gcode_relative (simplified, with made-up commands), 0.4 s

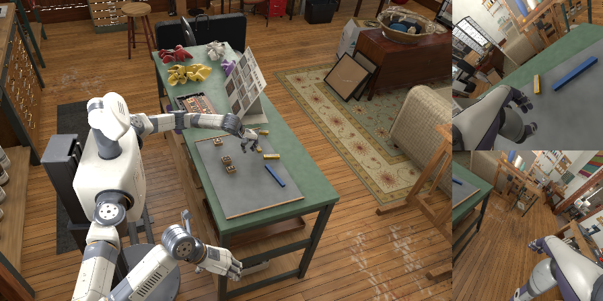R 403 -381 270, 0 0 -100, 100 0 0, 96, tips 15 -12 123, 21 106 124, 4 106 125, -13 107 122, -28 104 102. L 597 323 84, -1 1 -100, -91 -40 1, 26, tips 15 -26 124, 24 -67 125, 6 -67 125, -10 -40 67, -21 -39 60. Base. Camera 363 -861 1249, 7 71 -70, 100 -7 3

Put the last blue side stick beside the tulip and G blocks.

T2 G91 G1 X72.6 Y-49.3 Z-8.3 A-0.5 B-0.1 C0.5 S25.9
